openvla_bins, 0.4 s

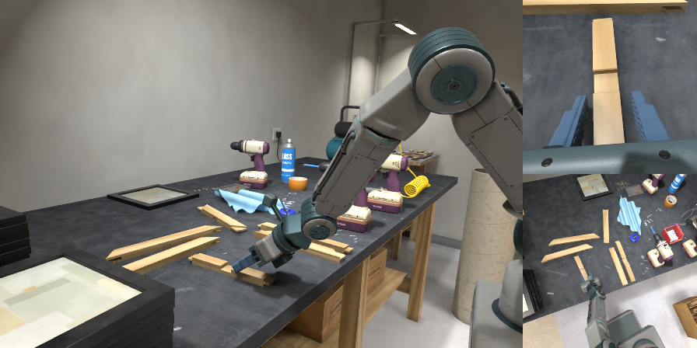R -38 204 848, -68 52 51, 51 -16 84, 44. Base. Camera 402, 3 -98 -20

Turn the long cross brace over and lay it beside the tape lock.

148 99 184 128 134 129 110 128 128 128
